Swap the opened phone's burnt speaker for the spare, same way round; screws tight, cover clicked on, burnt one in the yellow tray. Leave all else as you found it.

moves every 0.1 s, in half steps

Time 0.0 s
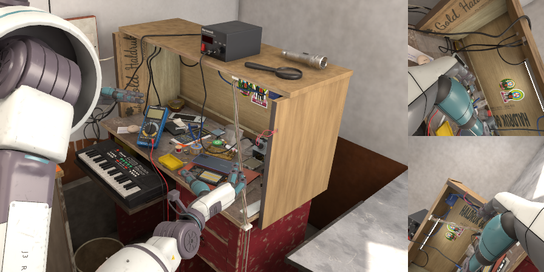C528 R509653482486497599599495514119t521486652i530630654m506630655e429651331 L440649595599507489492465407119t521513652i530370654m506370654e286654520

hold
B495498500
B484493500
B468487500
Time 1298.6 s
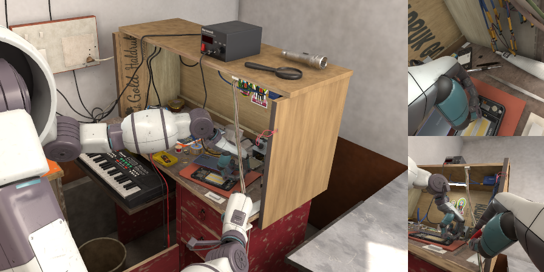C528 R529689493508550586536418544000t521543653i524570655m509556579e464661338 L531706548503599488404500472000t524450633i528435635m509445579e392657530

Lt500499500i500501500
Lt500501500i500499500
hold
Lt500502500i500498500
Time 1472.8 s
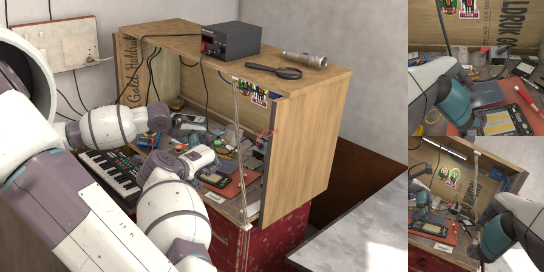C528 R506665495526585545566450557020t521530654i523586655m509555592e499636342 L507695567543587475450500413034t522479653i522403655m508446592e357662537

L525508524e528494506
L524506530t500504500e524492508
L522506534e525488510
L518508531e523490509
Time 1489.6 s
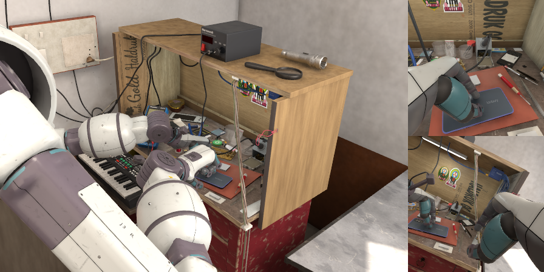C528 R506665495526585545566450557020t521530654i523586655m509555592e499636342 L508700555541586471443499418004t521460653i524424655m508446593e357664533

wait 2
L499506498
L499502498
L499498498
L498494501
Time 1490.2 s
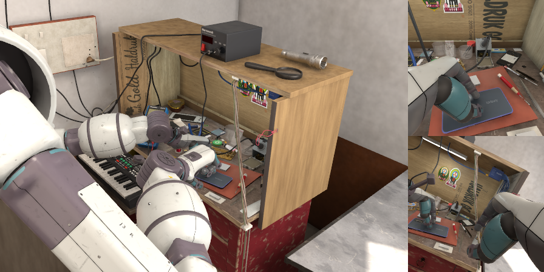C528 R506665495526585545566450557020t521530654i523586655m509555592e499636342 L508700554541586471443500418005t519460653i524424655m508446593e357665532

L498492501t499502500
L498492501t502499500
L492482495t504501500i499496500
L481468493
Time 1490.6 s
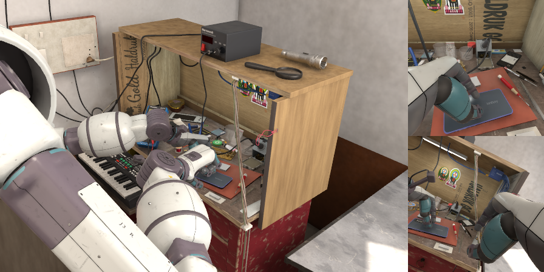C528 R506665495526585545566450557020t521530654i523586655m509555592e499636342 L508697554541587471443500418007t519462654i524424655m508446593e356664533

L473456491
L466456491503500501500t501504500i499495500
L447454484512504497500t501508500i499492500
L424452475524508494500t501510500i499490500e411492510
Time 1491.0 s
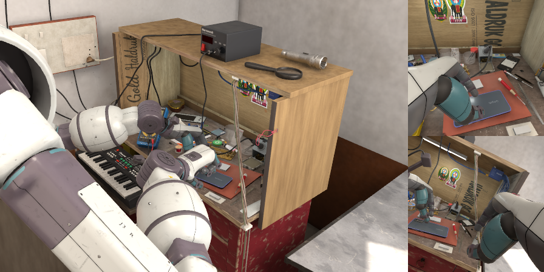C528 R506665495526585545566450557020t521530654i523586655m509555592e499635342 L500688552542587474443503418015t521467654i523417655m508446593e349664534

L407452470535512492500t500511500i499489500
R497500499 L401452469539514491500t500511500i499489500
L398456468539514491500t500511500i499489500
L400456467538514489500t500511500i499490500
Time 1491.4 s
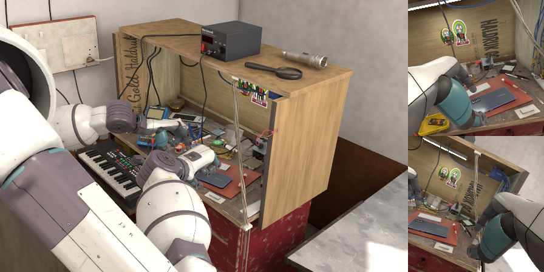C528 R506665495526585545566450557020t521530654i523586655m509555592e499635342 L481678547546588494437528427036t521480654i522403655m508446593e326661534

L401458469538512489500e376468490
L399458470538512489500i500497500
L424468475529510493500
L462486486514506496500
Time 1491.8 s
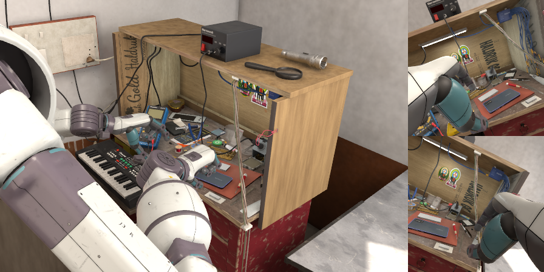C528 R506665495526585545566450557020t521530654i523586655m509555592e499635342 L463669543552585511435548441046t521487654i521397655m508446593e303655532

hold
hold
hold
hold
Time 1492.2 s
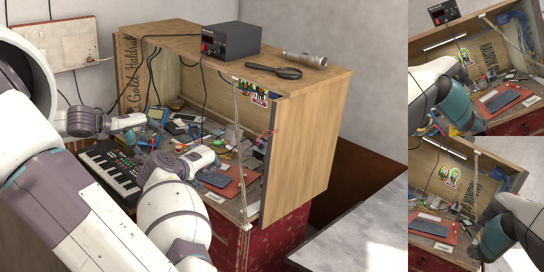C528 R506665495526585545566450557020t521530654i523586655m509555592e499635342 L462668542553584513435550443046t521488654i521397655m508446593e301654531

L497500499
L496500501
hold
hold
